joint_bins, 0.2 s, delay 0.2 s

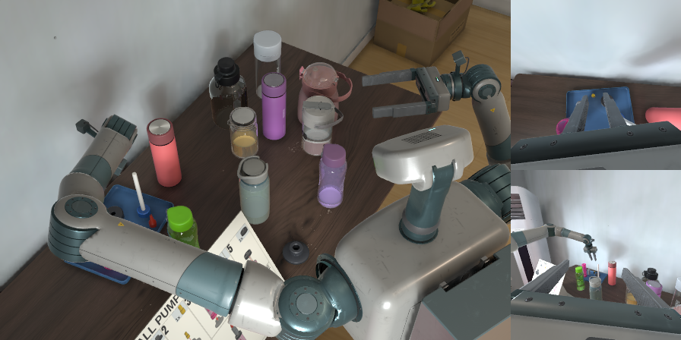R joints 17 40 25 140 -76 70 1, 453 -227 1168, 47 88 -7, 86 -47 -19, 128. L joints 109 43 -121 89 -104 69 88, 754 404 946, 35 28 -89, 62 -78 1, 36. Torso joints 665. Base. Camera -386 584 2245, 56 -32 -76, -53 -85 -3

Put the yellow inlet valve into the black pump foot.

128 128 128 128 128 128 128 255 115 119 130 105 134 131 143 71 128 128 128 128
